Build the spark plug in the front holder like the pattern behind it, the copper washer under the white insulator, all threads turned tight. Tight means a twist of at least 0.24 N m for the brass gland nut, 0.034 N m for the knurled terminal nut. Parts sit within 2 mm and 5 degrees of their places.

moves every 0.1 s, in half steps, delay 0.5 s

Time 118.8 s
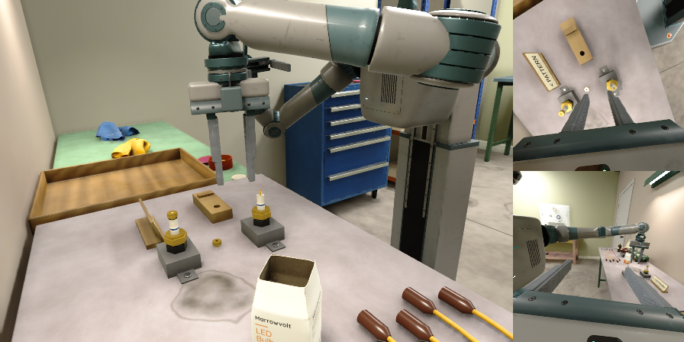C519 R509508524541510409409508460128e517570620 L486552390501600500596499527045e569498378

L496578499499392502500
L500566500499416502500
L502544501500448500500
L502522501500472500500
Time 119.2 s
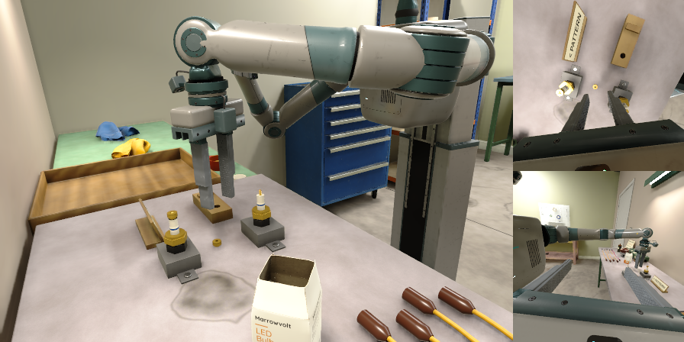C519 R509508524541510409409508460128e517570620 L478561387501600501551499586045e562503383

L502508501
hold
hold
hold
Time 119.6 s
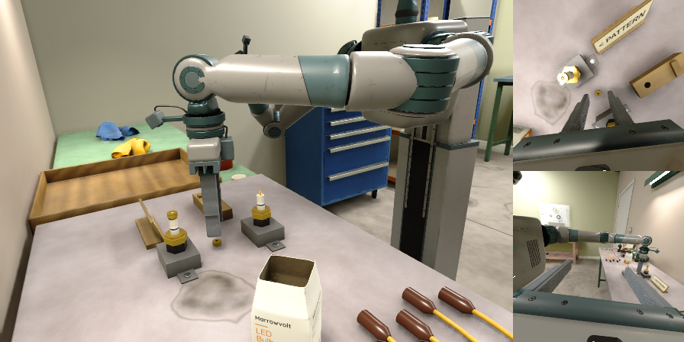C519 R510508524541510409409508460128e517570620 L476574387500600500491500600045e562509384

hold
hold
L502508501500500500488
L502518501
